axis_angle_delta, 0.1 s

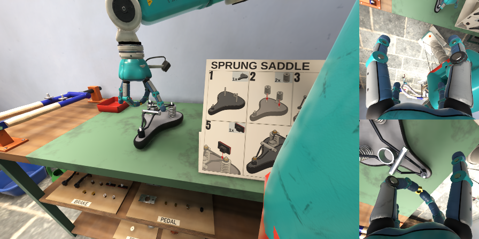R 452 -246 141, 0 0 -100, -32 95 1, 8, tips 0 -11 110, 79 0 121, 0 11 110, -79 0 121. L 420 -8 525, 0 0 -100, 0 -100 0, 126, tips 0 73 123, 73 0 123, 0 -73 123, -73 0 123. Base. Head -49 29. Camera 136 -68 277, 58 -66 -48, -75 -66 0

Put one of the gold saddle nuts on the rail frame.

right position: -0.6 2.2 -2.8; rotation: 0.95 0.26 -0.17 0.2; gripper: 0.0; thumb: 0.0 0.7 -0.5; index: 0.0 0.0 0.0; middle: 0.0 -1.2 -0.8; ring: 0.0 0.0 0.0
left position: 0.0 0.0 0.0
base: 0.0 0.0 0.0
